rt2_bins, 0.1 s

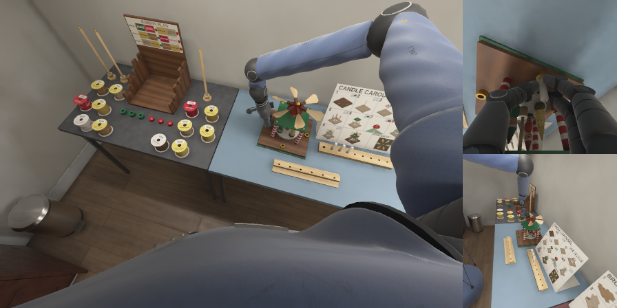R 771 -297 72, 7 -34 -94, 99 -5 9, 2, tips 0 -12 177, 15 14 178, -15 10 178. Base. Camera 124 -14 930, 48 -6 -88, -12 -99 0

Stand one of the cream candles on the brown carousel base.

0 128 128 128 128 128 128 254 128 127 129 128 129 129 128 128 128 128 128 128
